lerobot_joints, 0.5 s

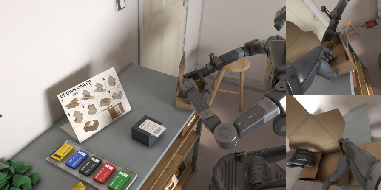R joints 32 60 -50 117 46 -18 97, 470 -119 843, 10 93 -34, 97 -16 -16, 96, tips 16 -37 106, 21 128 108, 4 130 108, -12 130 104, -31 125 83. L joints 60 35 -56 100 90 -64 -36, 461 29 845, 1 -20 -98, -7 98 -20, 49, tips 15 -15 124, 21 -78 126, 4 -78 125, -13 -78 122, -28 -80 109. Torso joints 225. Base. Camera 388 1369 1831, 20 -78 -59, -97 -25 0
{"right_j1.pos": 32.1, "right_j2.pos": 59.8, "right_j3.pos": -50.1, "right_j4.pos": 117.0, "right_j5.pos": 45.9, "right_j6.pos": -17.6, "right_j7.pos": 96.8, "right_grip.pos": 100, "right_thumb_x.pos": 15.5, "right_thumb_y.pos": -36.9, "right_thumb_z.pos": 105.5, "right_index_x.pos": 21.3, "right_index_y.pos": 128.3, "right_index_z.pos": 108.2, "right_middle_x.pos": 3.9, "right_middle_y.pos": 130.5, "right_middle_z.pos": 107.8, "right_ring_x.pos": -12.2, "right_ring_y.pos": 130.4, "right_ring_z.pos": 104.4, "right_little_x.pos": -30.9, "right_little_y.pos": 125.2, "right_little_z.pos": 83.1, "left_j1.pos": 60.2, "left_j2.pos": 34.6, "left_j3.pos": -55.8, "left_j4.pos": 99.6, "left_j5.pos": 90.0, "left_j6.pos": -64.3, "left_j7.pos": -36.1, "left_grip.pos": 51, "left_thumb_x.pos": 15.0, "left_thumb_y.pos": -14.9, "left_thumb_z.pos": 124.5, "left_index_x.pos": 21.4, "left_index_y.pos": -78.5, "left_index_z.pos": 125.8, "left_middle_x.pos": 4.0, "left_middle_y.pos": -78.4, "left_middle_z.pos": 125.1, "left_ring_x.pos": -12.7, "left_ring_y.pos": -77.8, "left_ring_z.pos": 121.8, "left_little_x.pos": -28.0, "left_little_y.pos": -80.1, "left_little_z.pos": 108.8, "t1.pos": 225.1, "forward.pos": 0.0, "left.pos": 0.0, "turn_left.pos": 0.0}

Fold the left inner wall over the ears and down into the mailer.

{"right_j1.pos": 29.8, "right_j2.pos": 58.5, "right_j3.pos": -49.0, "right_j4.pos": 116.2, "right_j5.pos": 42.6, "right_j6.pos": -16.2, "right_j7.pos": 96.5, "right_grip.pos": 100, "right_thumb_x.pos": 1.5, "right_thumb_y.pos": -31.8, "right_thumb_z.pos": 107.5, "right_index_x.pos": 22.3, "right_index_y.pos": 127.4, "right_index_z.pos": 109.2, "right_middle_x.pos": 3.9, "right_middle_y.pos": 130.5, "right_middle_z.pos": 107.8, "right_ring_x.pos": -12.3, "right_ring_y.pos": 130.7, "right_ring_z.pos": 104.9, "right_little_x.pos": -30.9, "right_little_y.pos": 125.2, "right_little_z.pos": 83.2, "left_j1.pos": 65.8, "left_j2.pos": 29.5, "left_j3.pos": -63.5, "left_j4.pos": 96.8, "left_j5.pos": 80.7, "left_j6.pos": -71.8, "left_j7.pos": -28.0, "left_grip.pos": 47, "left_thumb_x.pos": 15.0, "left_thumb_y.pos": -16.5, "left_thumb_z.pos": 124.5, "left_index_x.pos": 21.4, "left_index_y.pos": -78.3, "left_index_z.pos": 125.8, "left_middle_x.pos": 4.0, "left_middle_y.pos": -77.4, "left_middle_z.pos": 126.1, "left_ring_x.pos": -12.7, "left_ring_y.pos": -77.8, "left_ring_z.pos": 121.8, "left_little_x.pos": -28.0, "left_little_y.pos": -80.2, "left_little_z.pos": 108.8, "t1.pos": 224.5, "forward.pos": 0.0, "left.pos": 0.0, "turn_left.pos": 0.0}
